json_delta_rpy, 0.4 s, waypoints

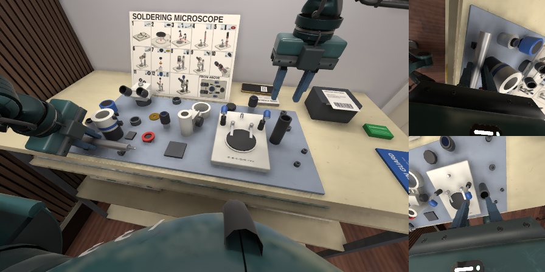R 467 -121 1013, 0 0 -100, -1 -100 0, 40. L 334 357 901, 42 0 -91, 91 -1 42, 21. Base. Head 10 46. Camera 109 14 1212, 68 12 -72, 17 -99 0

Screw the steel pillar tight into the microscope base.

{"right": {"position": {"x": 0.1, "y": 0.0, "z": 95.7}}, "left": {"position": {"x": -2.5, "y": 0.4, "z": 107.2}, "rotation": {"roll": -0.5, "pitch": -0.1, "yaw": 0.0}, "grip": 0.00}, "head": {"pan": -0.1, "tilt": 0.0}}
